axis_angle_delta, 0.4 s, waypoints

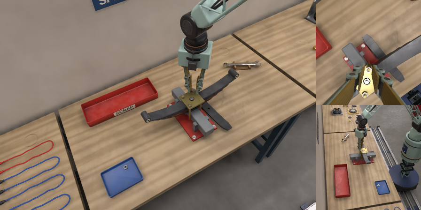R 782 125 177, 0 -1 -100, -71 -70 0, 23. Base. Camera 224 538 960, 57 -23 -79, -48 -87 -9

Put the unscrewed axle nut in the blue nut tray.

position: -0.1 0.0 0.3; rotation: 0.00 0.02 1.00 21.0
base: 0.0 0.0 0.0
